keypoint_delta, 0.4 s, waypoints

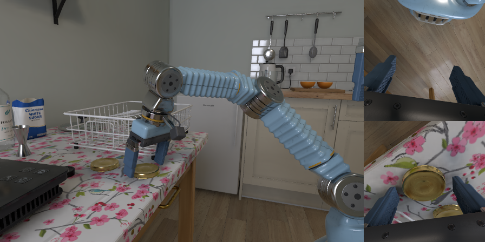R -88 220 547, -21 97 16, -61 0 -79, 94. L 311 19 319, 0 100 0, 46 0 -89, 94. Camera 242, 0 19 98, 100 -2 0

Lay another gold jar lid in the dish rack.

R501502500473500469523500531 L500500500500501499500500499
